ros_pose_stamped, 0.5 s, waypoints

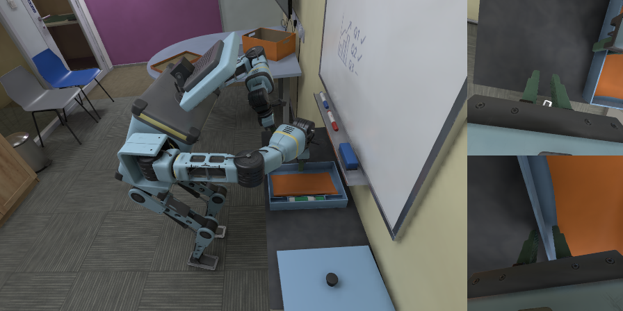R 580 19 31, -1 1 -100, 16 -99 -1, 26. L 467 140 112, 33 5 -94, 15 -99 0, 21. Base. Camera 563 -837 855, -23 72 -65, 97 20 -13
right_pose: {position: {x: 0.5799, y: 0.0194, z: 0.0310}, orientation: {x: -0.997, y: -0.079, z: 0.005, w: 0.006}}
right_gripper: {position: 0.0258}
left_pose: {position: {x: 0.4669, y: 0.1401, z: 0.1120}, orientation: {x: -0.983, y: -0.075, z: -0.168, w: 0.014}}
left_gripper: {position: 0.0209}
base: {forward: 0.0000, left: 0.0000, turn_left: 0.000}

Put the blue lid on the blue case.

right_pose: {position: {x: 0.5834, y: 0.0080, z: 0.0884}, orientation: {x: -0.997, y: -0.080, z: 0.003, w: 0.002}}
right_gripper: {position: 0.0298}
left_pose: {position: {x: 0.4669, y: 0.1401, z: 0.1121}, orientation: {x: -0.983, y: -0.074, z: -0.168, w: 0.014}}
base: {forward: -0.0004, left: 0.0005, turn_left: 0.000}
